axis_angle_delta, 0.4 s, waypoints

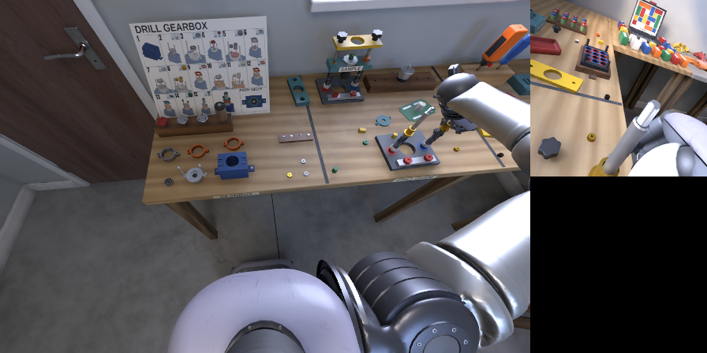R 476 -599 132, 36 -20 -91, -49 -87 -1, 7, tips 13 25 105, 13 52 106, 5 37 54, -8 36 48. Base. Head -6 63. Camera 114 -9 615, 45 -4 -89, -10 -99 0

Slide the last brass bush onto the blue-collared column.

position: 0.0 0.0 -0.3; rotation: 0.77 -0.12 0.63 0.1; gripper: 0.0; thumb: 0.1 0.9 -0.2; index: 0.1 -0.9 -0.3; middle: 0.0 0.0 0.0; ring: 0.0 0.0 0.0
base: 0.0 0.0 0.0
head: 0.1 -0.2
